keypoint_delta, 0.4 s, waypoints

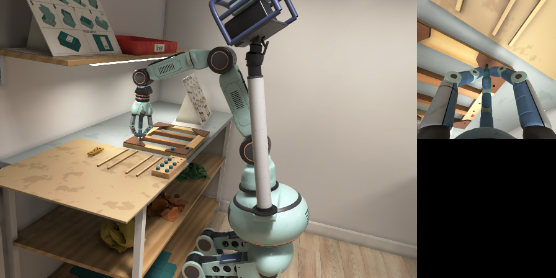R -251 463 1412, 0 100 -1, -96 0 29, 11, tips 0 -14 146, 13 7 146, -10 6 147. Base. Camera 534, 4 31 95, 99 -12 0

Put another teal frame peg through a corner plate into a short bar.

R500503501489500503510500496t500503499i496498498m503498498 B500500500
